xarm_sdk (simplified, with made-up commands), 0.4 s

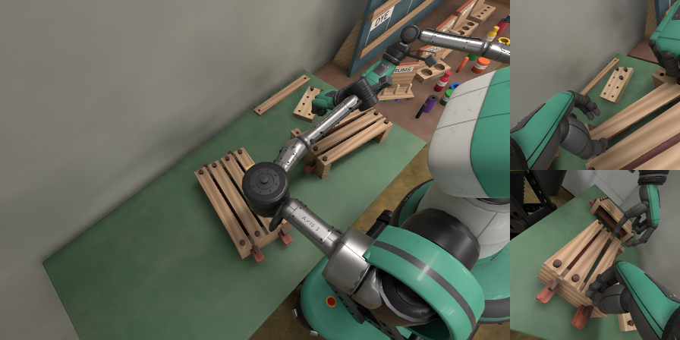R 420 -328 108, 1 -1 -100, 12 99 -1, 0, tips 16 54 119, 24 49 125, 5 40 119, -10 40 60, -21 40 54. L 458 -130 154, 1 -2 -100, -97 25 -2, 42, tips 15 -18 125, 24 -75 125, 6 -75 126, -10 -40 66, -21 -39 60. Base. Camera 157 422 828, 41 -32 -85, -69 -72 -6
right.set_servo_cartesian([419.6, -327.9, 107.8, -179.6, 0.4, 173.3])
right.set_gripper_position(0)
right.move_thumb(15.5, 53.7, 119.4)
right.move_index(23.7, 49.0, 124.6)
right.move_middle(5.2, 39.8, 119.1)
right.move_ring(-9.9, 40.0, 60.3)
right.move_little(-21.3, 39.8, 54.4)
left.set_servo_cartesian([457.7, -129.7, 154.3, -179.1, -1.1, -104.7])
left.set_gripper_position(372)
left.move_thumb(15.1, -18.1, 124.5)
left.move_index(24.1, -75.1, 125.3)
left.move_middle(6.0, -75.1, 125.6)
left.move_ring(-9.8, -40.1, 66.2)
left.move_little(-21.4, -38.9, 59.7)
base.move(0.0, 0.0, 0.0)

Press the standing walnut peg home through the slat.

right.set_servo_cartesian([420.8, -327.8, 109.4, -179.4, 0.0, 173.4])
right.move_thumb(17.1, 60.8, 116.4)
right.move_index(21.7, 42.1, 121.8)
right.move_middle(5.1, 41.0, 120.2)
right.move_ring(-10.0, 40.9, 59.7)
right.move_little(-21.0, 40.8, 53.6)
left.set_servo_cartesian([459.3, -130.2, 153.6, -179.2, -1.1, -104.7])
left.set_gripper_position(374)
left.move_thumb(15.5, -17.8, 124.5)
left.move_index(24.1, -75.0, 125.3)
left.move_middle(6.0, -74.4, 125.6)
left.move_ring(-9.8, -40.1, 66.0)
left.move_little(-20.7, -38.9, 59.6)
base.move(0.1, 0.1, 0.0)
